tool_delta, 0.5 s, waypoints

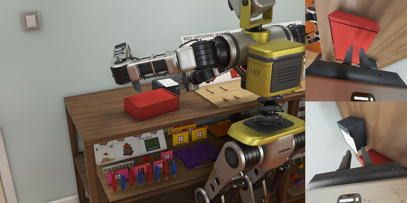R 104 627 1722, -62 44 64, 19 88 -43, 30. L -95 590 1585, 27 95 18, -54 0 84, 20. Base. Camera 718, -2 38 92, 100 4 0

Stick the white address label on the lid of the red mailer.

R501501504507500498500 L504504497500498500500 B500500500
